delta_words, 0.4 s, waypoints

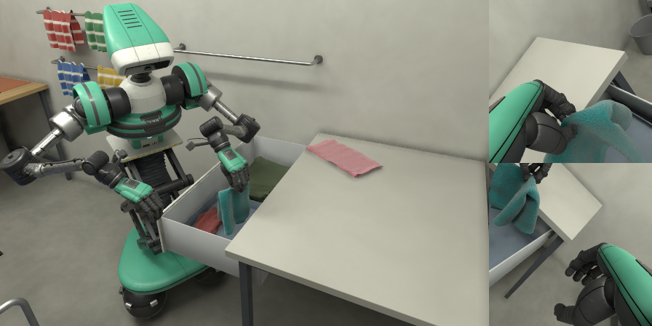R -316 694 912, 17 99 -4, 95 -17 -25, 43, tips 15 18 125, 21 76 126, 4 75 125, -13 76 122, -27 78 109. L -59 697 1039, 9 99 -4, -62 9 78, 3, tips 12 -44 121, 22 -61 126, 2 -63 126, -13 -54 122, -27 -55 109. Base. Camera 976, -2 50 87, 100 4 0

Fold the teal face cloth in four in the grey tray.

R right 0 open 1t500500500i500500500m500500500r500500500l500499500 L right 5 down 65 near 1 tipnear 6 tipright 10 close 3t509466479i498527488m502516493r500501499l500500500 B500500500
